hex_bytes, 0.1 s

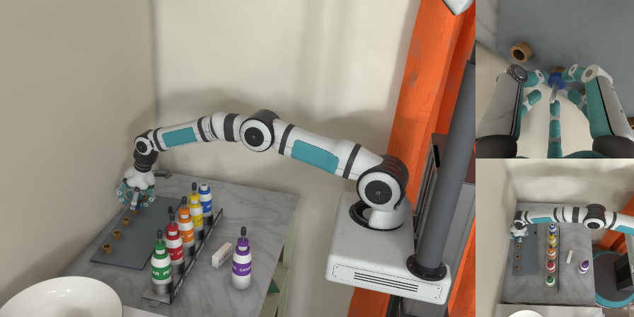R -328 934 1441, -26 96 12, -53 -4 -85, 44, tips 0 -29 147, 29 -10 146, 18 24 147, -18 25 146, -29 -10 146. Base. Camera 995, 2 46 89, 100 -4 0

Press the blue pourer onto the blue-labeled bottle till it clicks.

8167FE83D800800800C698008148007F08058007F47EF80080B7EE800811805800800800800
